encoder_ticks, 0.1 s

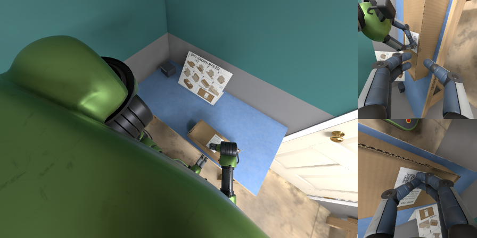R joints -31 -14 114 -17 -88 -81, 367 -22 957, 3 47 -88, -45 79 40, 0, tips 0 -1 142, 12 6 146, -12 6 146. L joints -88 -23 121 -18 -96 85, 241 -11 1008, 85 -1 -53, -53 1 -85, 24, tips 0 21 145, 12 -20 147, -12 -20 146. Torso joints 794. Base. Camera 77 39 1779, 34 28 -90, 64 -77 0
1691,1889,3340,1852,1045,1122,0,0,-1,142,12,6,146,-12,6,146,1049,1782,3425,1840,951,3014,24,0,21,145,12,-20,147,-12,-20,146,794,0,0,2048

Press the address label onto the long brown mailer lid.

1702,1898,3329,1856,1047,1111,0,0,-4,143,12,4,146,-12,7,146,1050,1783,3424,1840,952,3013,24,0,21,145,12,-20,147,-12,-20,146,794,0,0,2048
